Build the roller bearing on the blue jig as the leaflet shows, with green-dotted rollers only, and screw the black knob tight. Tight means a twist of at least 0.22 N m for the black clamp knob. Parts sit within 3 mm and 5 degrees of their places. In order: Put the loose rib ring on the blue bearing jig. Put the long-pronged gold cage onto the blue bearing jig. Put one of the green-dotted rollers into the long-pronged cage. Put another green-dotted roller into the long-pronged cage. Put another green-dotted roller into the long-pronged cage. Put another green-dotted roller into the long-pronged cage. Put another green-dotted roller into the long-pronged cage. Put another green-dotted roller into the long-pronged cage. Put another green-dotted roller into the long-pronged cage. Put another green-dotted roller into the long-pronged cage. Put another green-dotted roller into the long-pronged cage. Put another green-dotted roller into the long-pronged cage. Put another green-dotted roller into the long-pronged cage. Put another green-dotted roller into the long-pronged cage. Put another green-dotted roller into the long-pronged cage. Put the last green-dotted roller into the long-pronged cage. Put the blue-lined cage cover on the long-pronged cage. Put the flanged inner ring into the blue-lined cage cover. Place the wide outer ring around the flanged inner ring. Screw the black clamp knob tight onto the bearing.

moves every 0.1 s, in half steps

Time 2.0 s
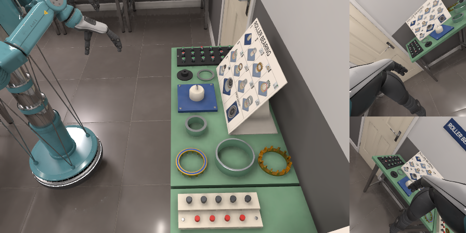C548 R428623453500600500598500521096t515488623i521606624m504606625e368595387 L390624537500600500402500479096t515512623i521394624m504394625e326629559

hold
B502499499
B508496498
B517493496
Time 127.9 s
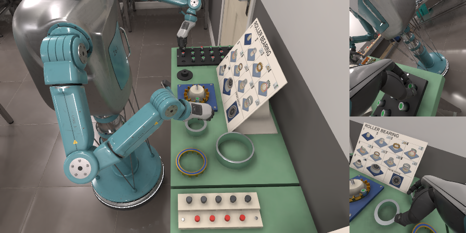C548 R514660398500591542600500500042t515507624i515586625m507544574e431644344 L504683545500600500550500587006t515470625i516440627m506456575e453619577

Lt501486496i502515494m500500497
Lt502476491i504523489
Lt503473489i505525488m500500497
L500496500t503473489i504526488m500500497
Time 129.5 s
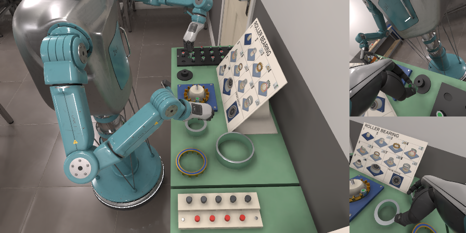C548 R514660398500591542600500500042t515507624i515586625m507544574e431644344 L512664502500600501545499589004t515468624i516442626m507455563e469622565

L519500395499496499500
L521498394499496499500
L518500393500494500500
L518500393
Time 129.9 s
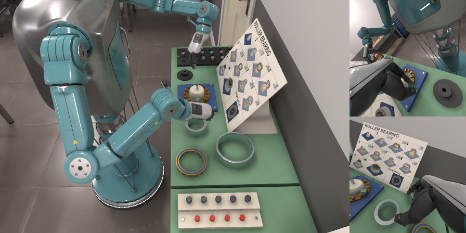C548 R514660398500591542600500500042t515507624i515586625m507544574e431644344 L515664480499600501542499591005t515468624i516442626m507455563e478625550

L518500393499496499500
L519498395499496499500e536496423
L519500395499494499500e533492420
L519500395499494499500
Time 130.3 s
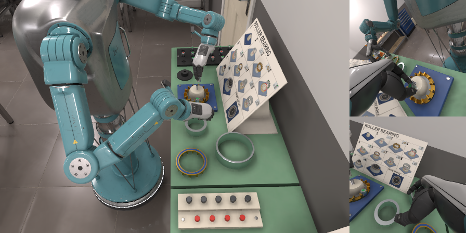C548 R514660398500591542600500500042t515507624i515586625m507544574e431644344 L519664457500600501539499592005t515468624i516442626m507455563e486625533

L517512402
L515526415499498499500
L509540447
L504544478
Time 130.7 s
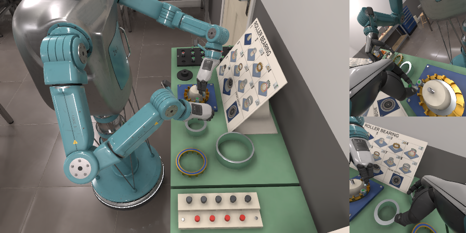C548 R514660398500591542600500500042t515507624i515586625m507544574e431644344 L522670442500600500538500593005t515468624i516442626m507455563e489625517

L502532496
hold
hold
hold
hold
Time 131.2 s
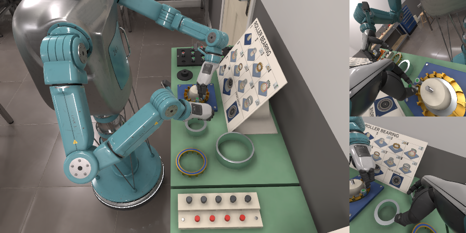C548 R514660398500591542600500500042t515507624i515586625m507544574e431644344 L522673442500600500538500593005t515468624i516442626m507455563e488626516

Lt505474490
hold
hold
L497504500
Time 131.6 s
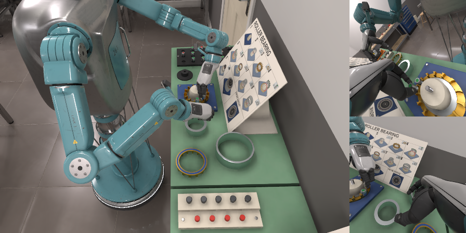C548 R514660398500591542600500500042t515507624i515586625m507544574e430644344 L522673442500600500538500593005t517468624i516442626m507455563e488626516

L497510500
L499514499
L500516500
L500520500
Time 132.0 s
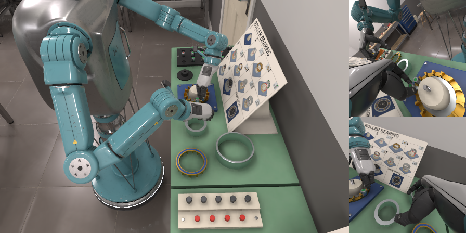C548 R514660398500591542600500500042t515507624i515586625m507544574e430644344 L522676442500600500538500593005t517468624i516442626m507455563e487627516

L500522500
L500516500
hold
hold
Lt502480493i503520492
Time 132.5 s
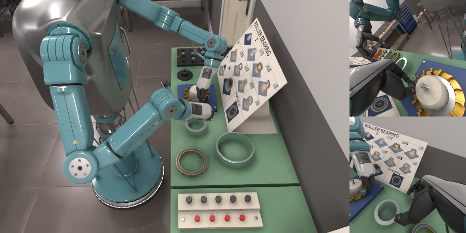C548 R514660398500591542600500500042t515507624i515586625m507544574e430644344 L522678442500600500538500593005t517468624i516442626m507455563e487628515

Lt501493498i501507498
Lt500501500i501500500
Lt500501500i500499500
Lt500502500i500499500
